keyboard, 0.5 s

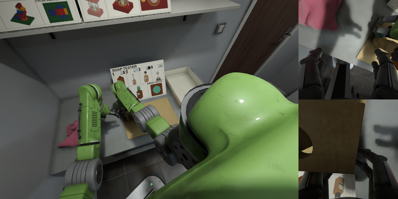R -181 797 513, 0 100 0, -91 0 -42, 35, tips 18 -25 147, 18 26 146, -18 23 146, -18 -23 146. L -255 657 349, 0 100 0, 75 0 66, 126, tips 18 74 147, 18 -74 147, -18 -74 147, -18 74 147. Base. Camera 1644, 0 79 62, 100 0 0

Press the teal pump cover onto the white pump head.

R> d1 f1 x18 thumb 0 12 -4 index 0 -16 -4 middle 0 -15 -4 ring 0 15 -4
